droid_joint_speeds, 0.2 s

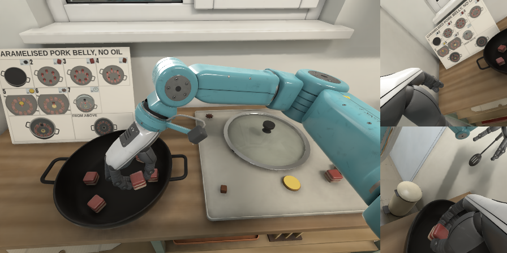R joints 100 34 -76 114 97 -66 -13, 449 -22 109, 0 0 -100, -2 100 0, 23, tips 15 28 124, 21 66 125, 4 66 125. L joints 82 70 -12 134 89 -115 51, 410 331 264, 0 1 -100, -100 0 0, 96, tips 15 12 123, 21 -106 124, 4 -106 125. Torso joints 149. Base. Head -26 42. Camera 218 -36 437, 67 -32 -66, -43 -90 0

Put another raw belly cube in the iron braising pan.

[-0.07, -0.41, -0.08, -0.37, 0.03, 0.00, -0.32, 0.91, 0.000, 0.000, 0.000, 0.000, 0.000, 0.000, 0.000, 0.000, 0.000, 0.00, 0.00, 0.00, 0.00, 0.00, 0.00, 0.00, 0.00, 0.000, 0.000, 0.000, 0.000, 0.000, 0.000, 0.000, 0.000, 0.000, 0.001, 0.000, 0.000, 0.00, 0.00, 0.00]
